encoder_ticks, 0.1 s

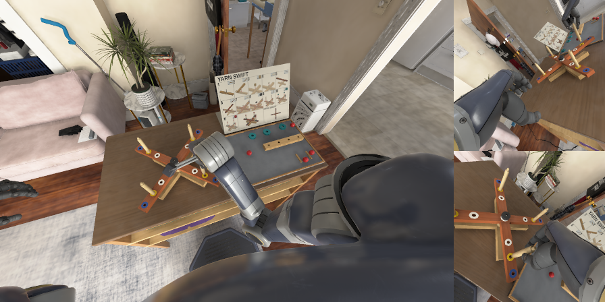R joints -48 20 12 122 -20 -107 15, 388 -20 192, -1 0 -100, 99 17 -1, 3, tips 15 33 124, 16 57 126, 7 45 63, -10 42 56, -22 42 51. L joints 97 64 -63 73 117 -94 -75, 382 472 244, 26 -31 -91, -58 70 -41, 56, tips 15 -11 125, 21 -82 126, 4 -82 125, -13 -83 122, -27 -84 109. Torso joints 673. Base. Head -19 56. Camera 100 -21 670, 53 -18 -83, -32 -95 0
1499,2274,2179,3441,1817,835,2214,3,15,33,124,16,57,126,7,45,63,-10,42,56,-22,42,51,3155,2771,1333,2875,3376,982,1192,56,15,-11,125,21,-82,126,4,-82,125,-13,-83,122,-27,-84,109,673,0,0,2048,1834,2684

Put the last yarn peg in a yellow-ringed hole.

1501,2267,2182,3441,1825,840,2215,0,17,47,120,18,42,120,7,45,62,-10,42,57,-22,42,51,3155,2771,1333,2875,3376,982,1192,56,15,-11,125,21,-83,126,4,-82,125,-13,-83,122,-27,-84,109,673,0,0,2048,1835,2683
